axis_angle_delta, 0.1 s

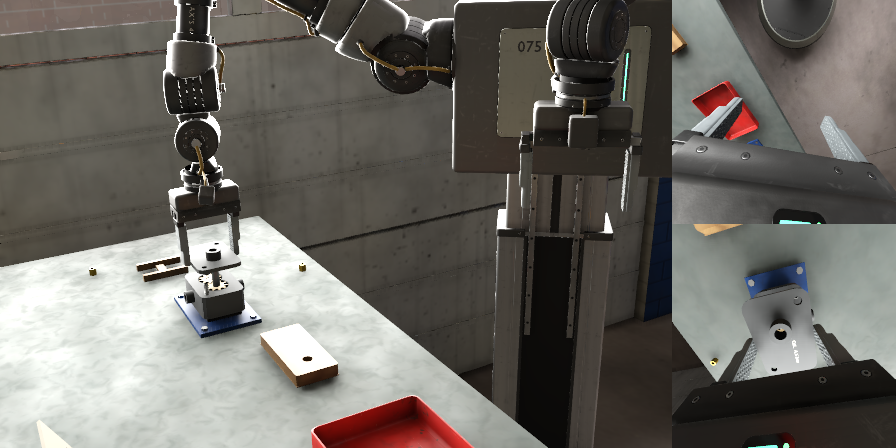R 191 -591 114, 0 0 -100, 64 -77 0, 78. L 387 -2 300, 0 0 -100, 0 100 0, 110. Base. Camera 1336 -79 619, -91 -23 -35, -22 97 -4

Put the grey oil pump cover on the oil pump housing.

right position: 0.0 0.0 -0.4; gripper: 6.5
left position: 0.0 0.0 0.0
base: 0.0 0.0 0.0
